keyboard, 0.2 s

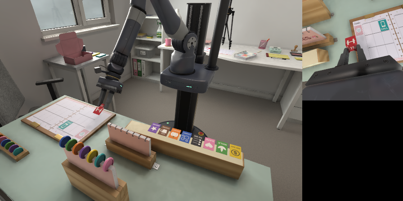R -222 404 606, -31 76 -57, -90 -4 44, 26. Base. Camera 1293, -1 53 85, 100 1 0

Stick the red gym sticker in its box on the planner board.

B -4 -52 -0.2
